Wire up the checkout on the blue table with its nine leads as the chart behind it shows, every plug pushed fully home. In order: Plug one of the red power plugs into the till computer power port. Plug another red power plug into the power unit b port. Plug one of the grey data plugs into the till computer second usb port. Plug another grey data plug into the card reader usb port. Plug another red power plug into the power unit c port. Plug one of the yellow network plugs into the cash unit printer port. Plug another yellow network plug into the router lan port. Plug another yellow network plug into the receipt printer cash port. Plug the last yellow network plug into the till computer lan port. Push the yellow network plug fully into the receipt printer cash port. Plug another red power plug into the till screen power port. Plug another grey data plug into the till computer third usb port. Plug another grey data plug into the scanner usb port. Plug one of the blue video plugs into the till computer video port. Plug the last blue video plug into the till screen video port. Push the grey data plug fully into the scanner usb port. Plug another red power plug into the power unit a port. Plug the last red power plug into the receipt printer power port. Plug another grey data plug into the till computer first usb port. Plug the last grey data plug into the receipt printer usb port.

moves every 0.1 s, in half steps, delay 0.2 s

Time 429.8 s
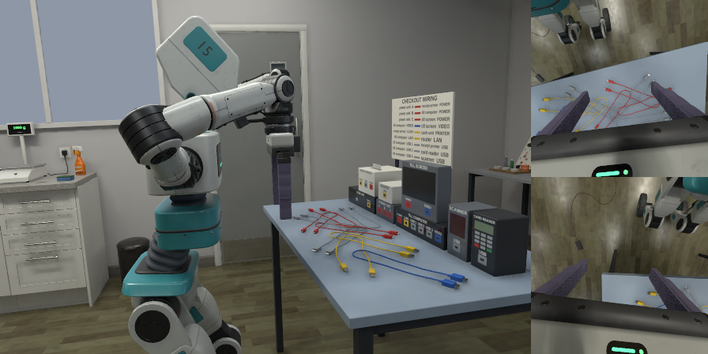C509 R507551454499600500492500600128e451504408 L516527615500600500492500600128e456478656

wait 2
L504502503500500498500
L509506508501500496500
L514508513502500492500e491500504
L519512516502500490500e485500505
L524514521501500486500e482502509
L529516528501502484500e479506512
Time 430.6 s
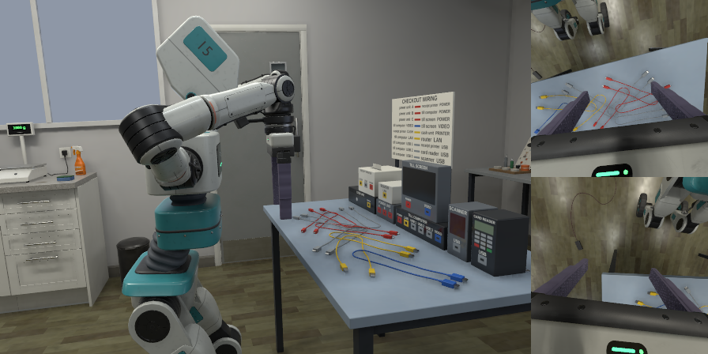C509 R507551455499600500492500600128e451504408 L519528617505600501492499600128e454478657

L532518533503502482500e477506514
L536522536504504478500e475508513
L541522539505506476500e470510517
L543522543507508475500e470512517
L542524545507510473500e466514520
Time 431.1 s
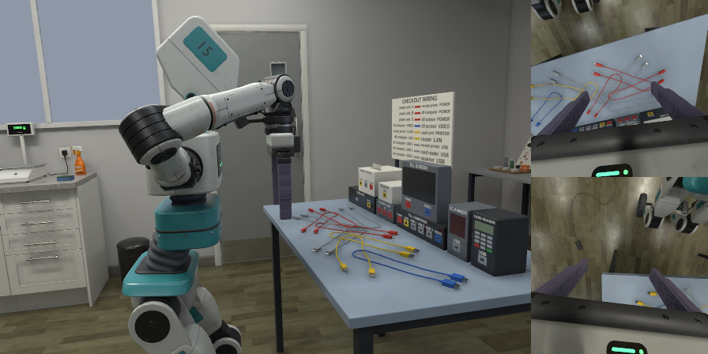C509 R507551454499600500492500600128e451504408 L527533625521598503495498600128e449480659

L541524543508514471500e463518521
L541524539508516469500e463520521
L541526532508520469500e463524521
L539526522510524469500e463528521
L535524509510530467500e465532522
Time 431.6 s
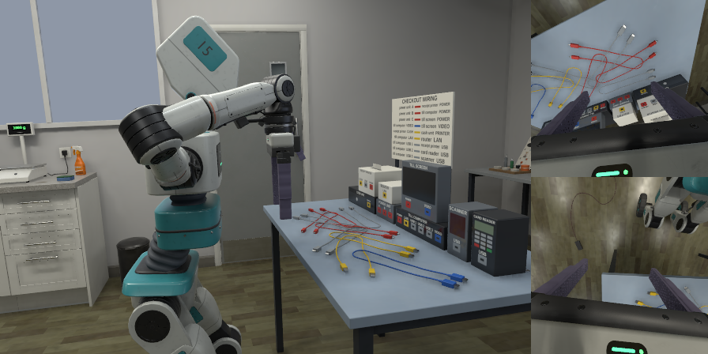C509 R507551455499600500492500600128e451504408 L539540637547588505506491599128e440484665

L530522494509534465500e463536523
L525518474507538463500e465540522
L525506456510544457500e469548522
L530474449514548448500e471556525
L537432456515544436500e471560523
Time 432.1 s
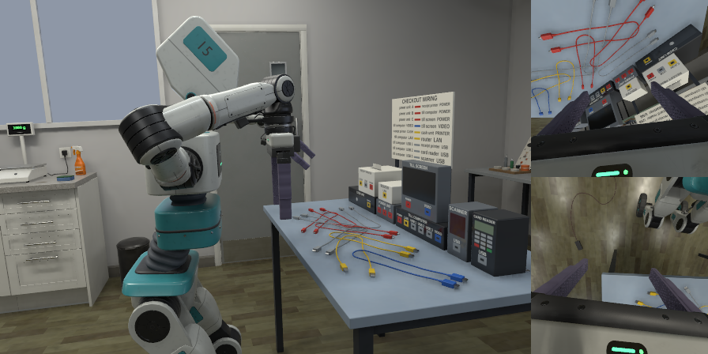C509 R507551455499600500492500600128e451504408 L548546634576565490535472590128e429496672

L536400470513534433500e478558518
L525390476511526435500e485552513
L511392474510524439500e489548512
L494402460511528443500e496550511
L478416445514534448500
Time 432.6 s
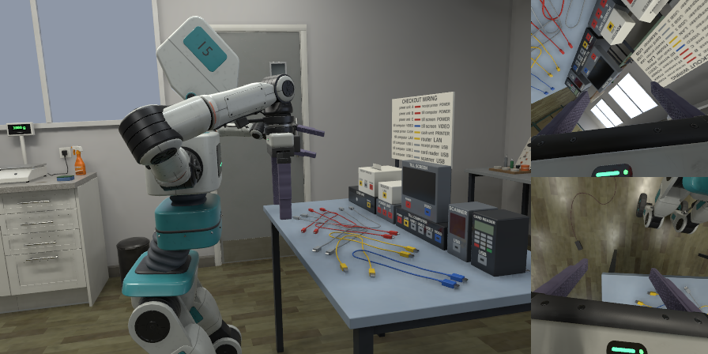C509 R507551454499600500492500600128e451504408 L555521624593515468534438571128e423511676

L464434432518538451500
L453454419521540455500e515548509
L440476411525544458500e521548508
L431500407530546463500e523536507
L426522408535546468500e527528505
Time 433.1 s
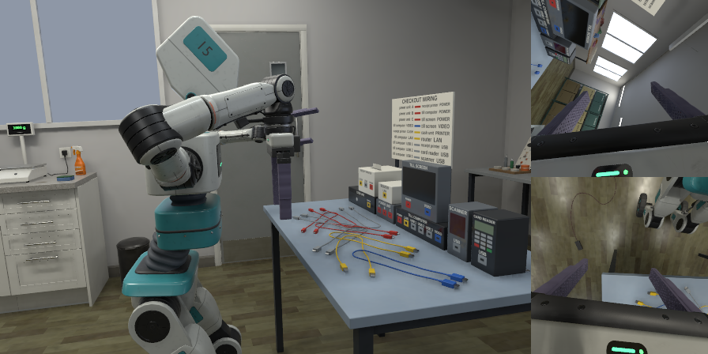C509 R507551454499600500492500600128e451504408 L546506607578487439524416549128e424520678

L424546412540548473500e532524502
L424570422545546478500
L427586435549544481500
L432598452550542483500e538518501
Re500498500 L443610470553538488500e535502499
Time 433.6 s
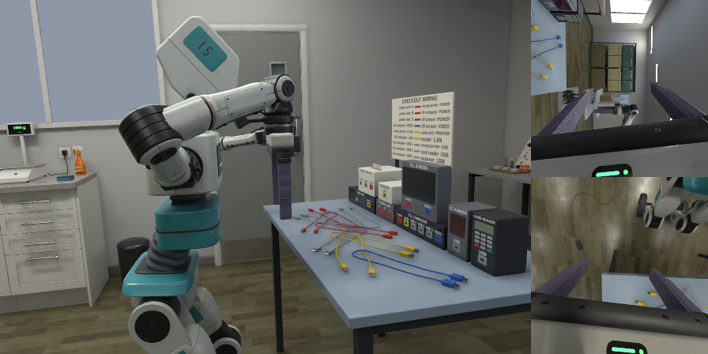C509 R507551454499600500492500600128e451504408 L524520581537504407511401500128e434529679

Re500498502 L451616490557534491500e535494497
L454628507565534490500e539494498
Re500502500 L464630528569530493500e540488496
L481610545562522496500e534486494
L493594558558516495500e528484493
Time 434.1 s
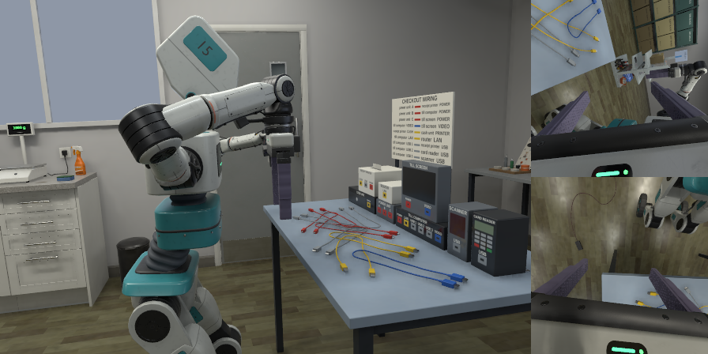C509 R507551454499600500492500600128e451503408 L512548579512546412496412453128e441529679

L499582567558512495500e524480494
L506568575556508495500e524482494
L511554580552506496500e522482494
L513542580547504497500e520480494
L516530576544500496500e515480495
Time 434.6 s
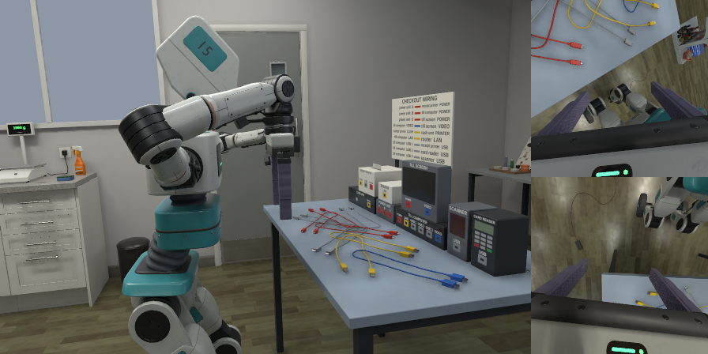C509 R507551454499600500492500600128e451504408 L511571597505585447485448416128e448525678

L516520573540498496500e513482494
L515512568536498495500e511482494
L513508560531498496500
L512502551527498497500
L510500541521496498500
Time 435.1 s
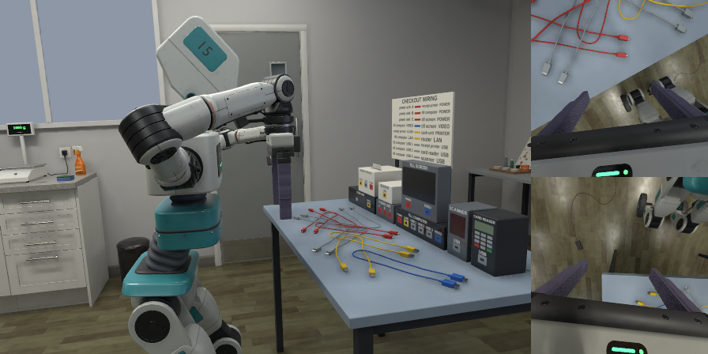C509 R507551454499600500492500600128e451504408 L515577617508598482485484403128e451520677

L506498530515496497500
L504498519511498498500
L502498511506500499500
hold
hold
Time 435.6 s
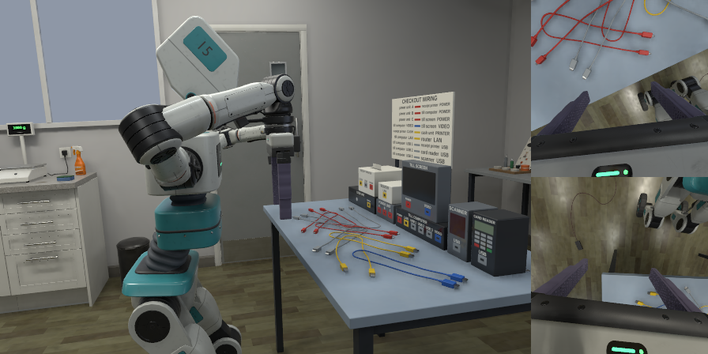C509 R507551454499600500492500600128e451504408 L517577626510599499487500401128e453518676

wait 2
R500502498500504500500
R501504496502512500500
R501504496502518498500e493508496
R501506494502522498500 Le498492500
R502510492504528499500e491512496
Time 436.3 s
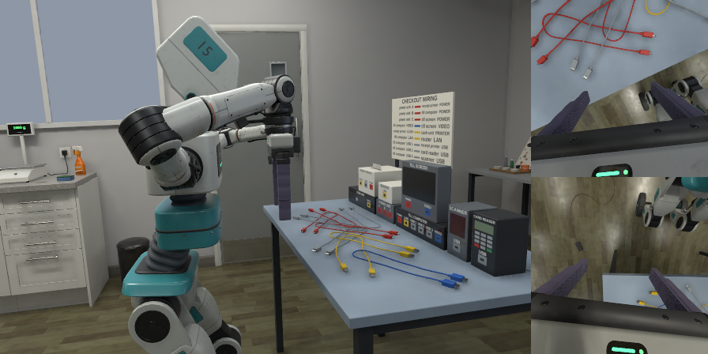C509 R507552454499600501496499600128e451505408 L517577626510599499487500401128e453518676

R502512492506534499500e489514496
R504512493506538499500e489518494
R504516493506542499500e491522494
R505520495508546502500e493522495
R507520497510550502500e493524495
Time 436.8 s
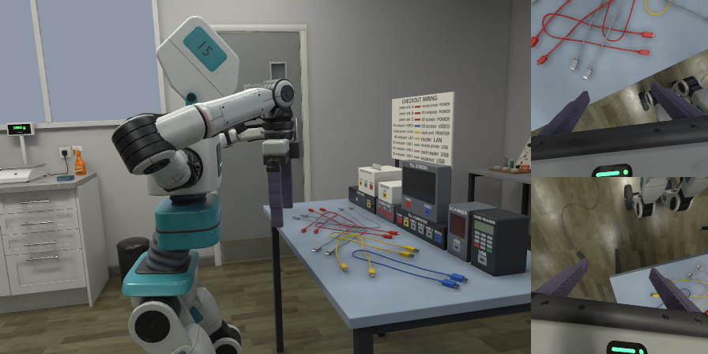C509 R508555452501600506529494595128e448510406 L517577626510599498487500401128e453517676

R508522500510552502500e495530493
R507524504509554504500e499532494
R509526506511556506500e503534494
R512526511511558506500e505534495
R515526515511558508500e511532496
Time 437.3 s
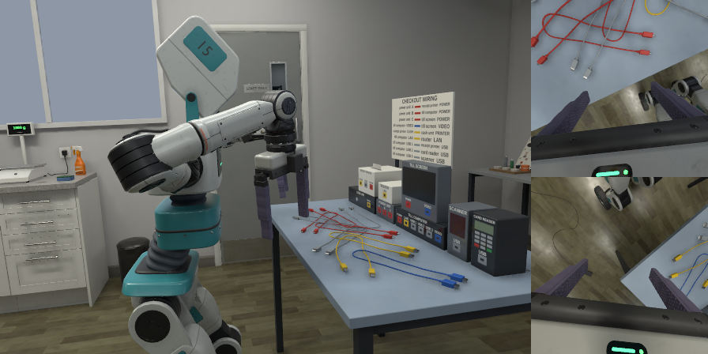C509 R510560452503599513568488573128e447516405 L517577626510599498487500401128e453517676

R517526520510556510500e517530497
R518526524510556510500e519528498
R519524526508558510500
R519522528508556512500e526524501
R519520530506554511500e528522501
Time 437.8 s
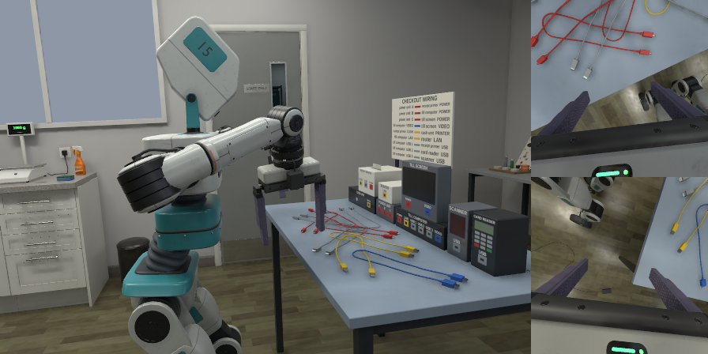C509 R514568457504598521598492519128e452527404 L517577626510599499487500401128e453518676

R521518531504554511500
R521518529504552513500e540526506
R519516526502550513500
R518510524498550510500e533504507
R516510523496548507500e518454503 Le500502498
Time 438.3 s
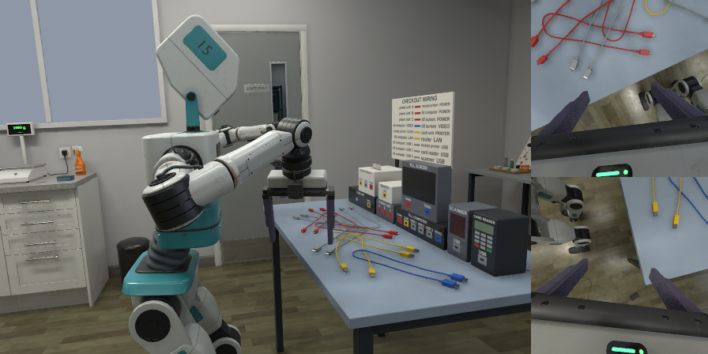C509 R520574465504597523595504468128e462534406 L517577626510599499487500401128e453517676

R517508518495546505500e516448503 Le498500500
R517510516495554507500e517458505
R518508512495558507500e525464509 Le498498500
R517504507493546505500e521472508
R512504502493538503500e517480507
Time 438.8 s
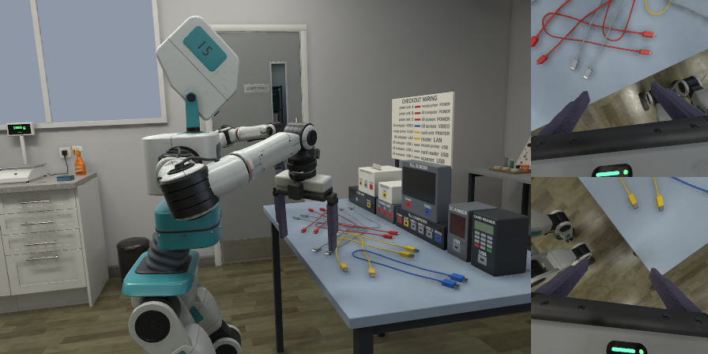C509 R523576470505598518576508435128e467527408 L517577626510599499487500401128e453517676

R511502498494536501500e513480507
R511502498494532499500e511482506
R509502498494528499500e509482506
R507500495494524499500e507482505
R507498495496520499500
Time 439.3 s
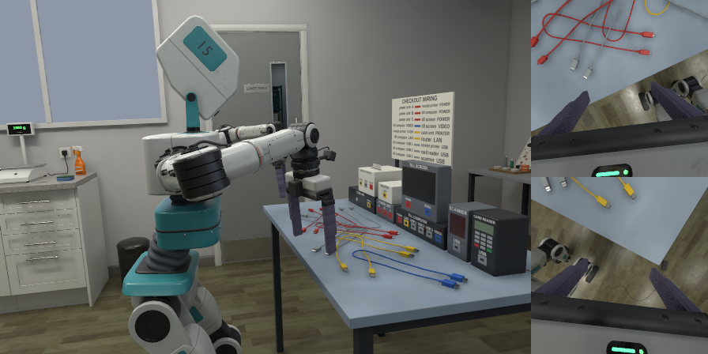C509 R527577471508599508543504410128e472520410 L517577626510599499487500401128e453517676

R505500495498514500500
R503500496498510500500e502490502
R502500498498506500500
hold
hold
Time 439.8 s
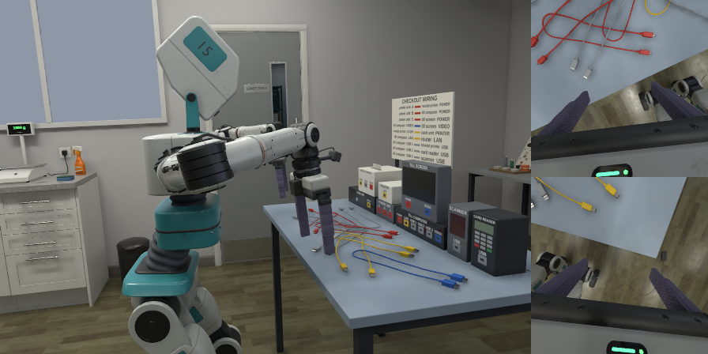C509 R529577469509599504529501404128e473518411 L517577626510599499487500401128e453517676

hold
B500500501
B500500507
B500500517
B500500528
L500500502 B500500538
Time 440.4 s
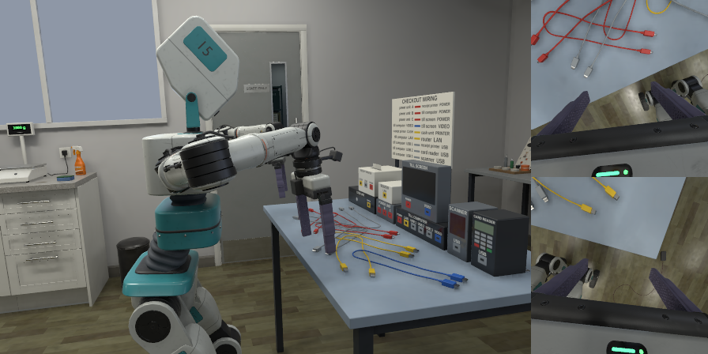C509 R530577471510599503530500405128e475517411 L515577627510599499488500401128e452517676

B500500546
L500500502 B500500554
R502500502 B500500561
B500500567
B500500572
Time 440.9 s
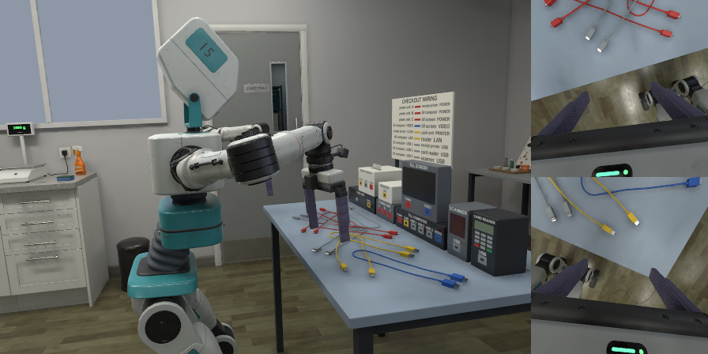C509 R542577493509599505548500412128e500517424 L497577643510599501508500400128e424517678

L498500500 B500500576
B500500578
B500500579
B500500578
B500500576
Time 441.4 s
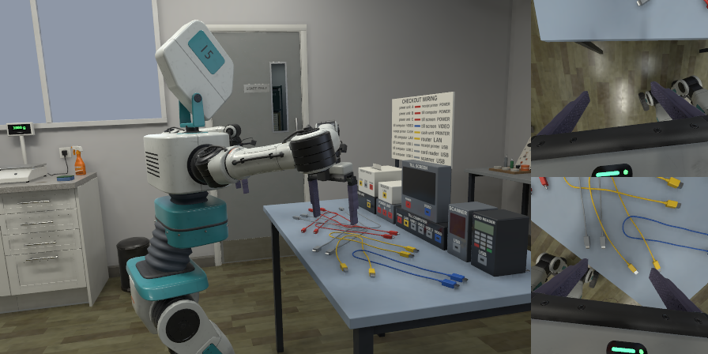C509 R550577525507600507569500428128e525517444 L467577658510599503533500406128e392517674

B500500573
B500500569
B500500564
B500500557
B500500549
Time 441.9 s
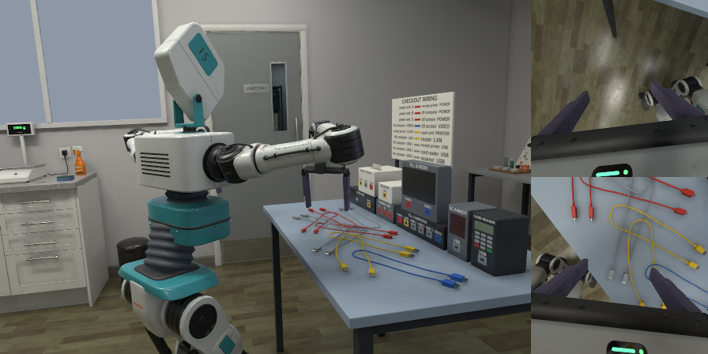C509 R549577560505600509587500450128e548517476 L433577665509599506558500419128e355517659

R500500498 B500500540
L502500500 B500500531
B500500521
B500500511
R500500498 L502500500 B503500503
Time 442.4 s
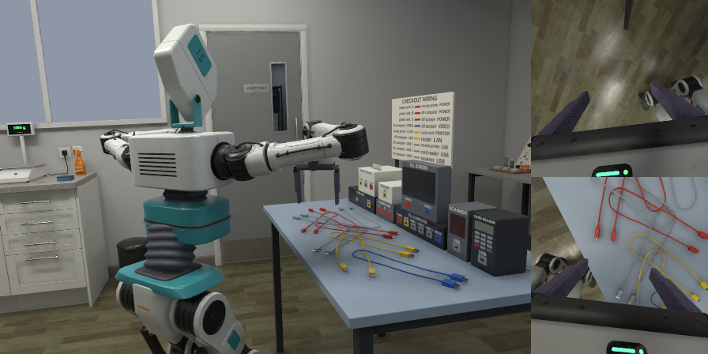C509 R545577579503600509593500464128e557517499 L413577665508599507571500429128e335517645

B514500500
B528500500
B541500500
B551500500
B557500500
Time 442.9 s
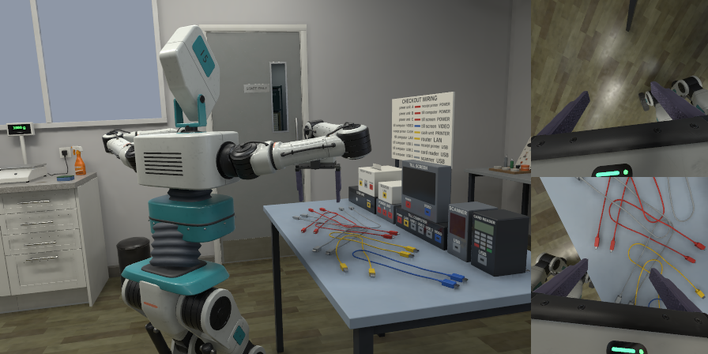C509 R549577587504599510594500466128e561517506 L416577671507599508571500430128e337517648

B559500500
B557500500
B550500500
B540500500
B527500500
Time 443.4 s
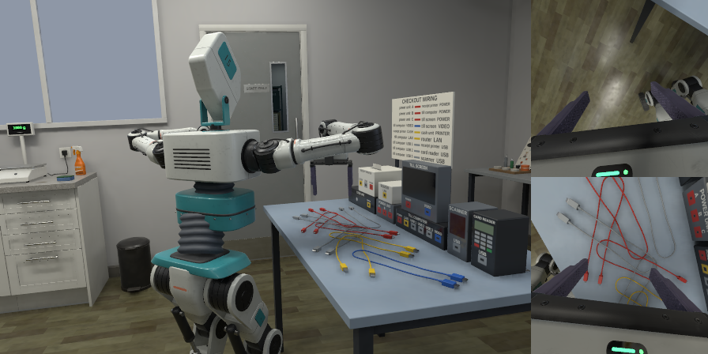C509 R566577614503599509594500465128e578517532 L433577698507599507571500430128e353517674

B513500500
B502500495
B498500483
B499500468
R502500498 L504500501 B500500454
